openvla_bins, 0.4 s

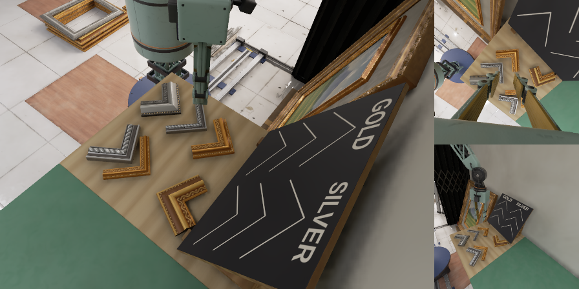R -37 -133 640, -8 53 85, -2 85 -53, 44. Base. Camera 687, 8 -53 -85

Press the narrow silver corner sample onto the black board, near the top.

105 146 188 131 117 109 64 128 128 128
